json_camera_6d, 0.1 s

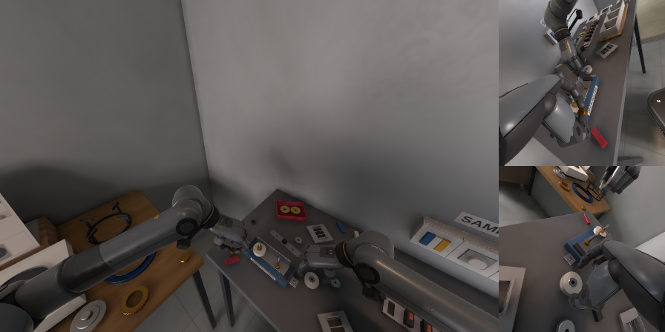R 205 351 538, 1 83 56, -91 -22 34, 33, tips 17 12 124, 27 80 125, 6 44 75, -13 40 66. L -49 262 516, 1 84 54, -100 3 -3, 4, tips 17 -31 108, 25 -58 109, 6 -44 65, -13 -42 58. Base. Camera 621, 0 -84 -54
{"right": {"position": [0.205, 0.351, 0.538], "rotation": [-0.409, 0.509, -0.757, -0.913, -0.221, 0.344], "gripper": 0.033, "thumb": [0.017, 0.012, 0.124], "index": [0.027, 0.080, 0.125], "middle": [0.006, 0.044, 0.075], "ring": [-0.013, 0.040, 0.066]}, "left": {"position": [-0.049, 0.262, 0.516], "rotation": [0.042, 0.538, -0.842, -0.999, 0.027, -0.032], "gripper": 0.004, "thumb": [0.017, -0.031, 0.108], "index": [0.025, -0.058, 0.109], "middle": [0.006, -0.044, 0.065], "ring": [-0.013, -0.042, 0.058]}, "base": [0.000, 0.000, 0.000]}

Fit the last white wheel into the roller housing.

{"right": {"position": [0.205, 0.361, 0.544], "rotation": [-0.410, 0.508, -0.758, -0.912, -0.221, 0.345], "gripper": 0.033, "thumb": [0.017, 0.012, 0.124], "index": [0.026, 0.080, 0.125], "middle": [0.006, 0.044, 0.075], "ring": [-0.013, 0.040, 0.066]}, "left": {"position": [-0.049, 0.262, 0.516], "rotation": [0.042, 0.538, -0.842, -0.999, 0.027, -0.032], "gripper": 0.000, "thumb": [0.018, -0.034, 0.107], "index": [0.025, -0.055, 0.107], "middle": [0.006, -0.044, 0.065], "ring": [-0.013, -0.042, 0.058]}, "base": [0.000, 0.000, 0.000]}
